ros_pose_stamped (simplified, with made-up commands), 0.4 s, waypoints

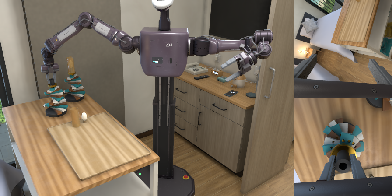R 19 -775 244, 0 -1 -100, -55 84 0, 29. L 387 331 473, 20 -84 -50, -55 33 -77, 110. Base. Camera 1786 101 951, -91 -11 -41, -12 99 0
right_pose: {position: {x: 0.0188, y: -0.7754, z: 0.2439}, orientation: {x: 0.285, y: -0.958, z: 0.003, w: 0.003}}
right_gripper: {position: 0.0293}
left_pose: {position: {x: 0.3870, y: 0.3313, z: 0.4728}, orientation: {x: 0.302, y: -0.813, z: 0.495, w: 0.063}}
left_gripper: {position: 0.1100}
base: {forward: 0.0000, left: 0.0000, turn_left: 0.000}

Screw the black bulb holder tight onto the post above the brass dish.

right_pose: {position: {x: 0.0189, y: -0.7750, z: 0.2419}, orientation: {x: -0.149, y: -0.989, z: 0.001, w: 0.002}}
right_gripper: {position: 0.0226}
left_pose: {position: {x: 0.3869, y: 0.3315, z: 0.4728}, orientation: {x: 0.302, y: -0.812, z: 0.495, w: 0.063}}
base: {forward: 0.0002, left: 0.0000, turn_left: 0.000}
